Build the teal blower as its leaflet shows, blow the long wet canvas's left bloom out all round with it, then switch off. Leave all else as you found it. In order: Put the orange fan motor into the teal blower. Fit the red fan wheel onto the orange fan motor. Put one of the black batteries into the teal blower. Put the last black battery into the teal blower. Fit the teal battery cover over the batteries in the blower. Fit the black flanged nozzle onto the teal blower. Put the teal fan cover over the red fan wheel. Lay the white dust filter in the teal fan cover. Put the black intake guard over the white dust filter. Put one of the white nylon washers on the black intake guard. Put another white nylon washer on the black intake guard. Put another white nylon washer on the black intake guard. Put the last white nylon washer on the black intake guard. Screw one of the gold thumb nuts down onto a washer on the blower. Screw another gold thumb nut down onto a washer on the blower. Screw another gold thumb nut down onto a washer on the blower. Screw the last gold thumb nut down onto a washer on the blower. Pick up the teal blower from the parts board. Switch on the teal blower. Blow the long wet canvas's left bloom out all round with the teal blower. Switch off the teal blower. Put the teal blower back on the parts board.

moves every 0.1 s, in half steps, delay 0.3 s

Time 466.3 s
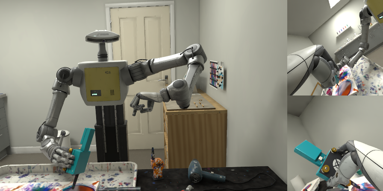C511 R428606483593518468477462410086t510501634i526604637m507602636r490603632e351620599 L487572522443582500582557499000t523452586i519448635m507453580r489457571e570511590

R493498504497498491500t499557490
R493496504497498492500t499557490
R495498504497498492500t499557490
R492498503497500491500t499557490
R492498503499500490500t499557490
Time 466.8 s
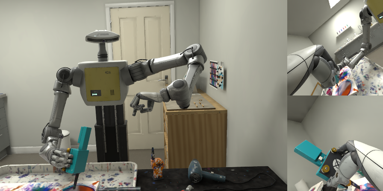C511 R427606484595509470475462411086t510501634i526604637m507602636r490603632e357623602 L487572522443582500582557499000t523452586i519448635m507453580r489457571e570511590

R492498503499498492500t499557490e521502499
R492498503499498492500t499557490e520502497
R495498504499498490500t499557490
R494498502499498490500t499557490
R494496500499498492500t499557490
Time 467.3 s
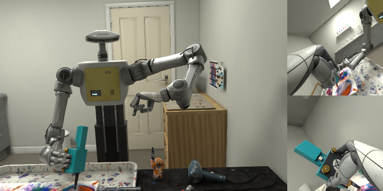C511 R426606484596502471474462411086t510501634i526604637m507602636r490603632e361624603 L487572522443582500582557499000t523452586i519448635m507453580r489457571e570511590

R494496502499498492500t499557490
R494498502501500491500t499557490
R494498502501500491500t499557490
R494498502501498491500t499557490
R494498500501498491500t499557490
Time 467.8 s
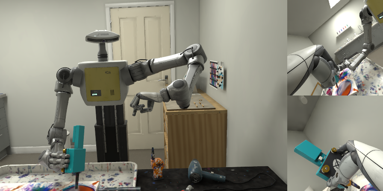C511 R424606484596493473472464411086t510501634i526604637m507602636r490603632e365624603 L487572522443582500582557499000t523452586i519448635m507453580r489457571e570511590

R494498500501498491500t499557490
R494498502502498493500t499557490
R494498502502498493500t499557490
R494500500503500490500t499557490
R494500500503500490500t499557490
